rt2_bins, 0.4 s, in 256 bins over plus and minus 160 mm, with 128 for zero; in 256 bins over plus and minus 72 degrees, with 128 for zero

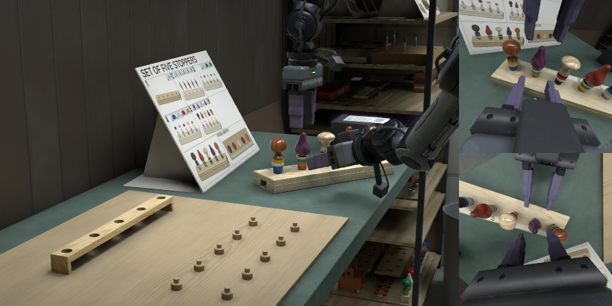R 497 -58 144, 0 0 -100, 39 92 0, 44. L 451 -20 63, 70 -61 -36, -66 -75 0, 43. Base. Camera 370 1478 439, 18 -96 -23, -98 -18 -1

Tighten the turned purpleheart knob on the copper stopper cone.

0 127 128 125 128 128 139 136 128 128 128 128 128 128 138 128 128 128
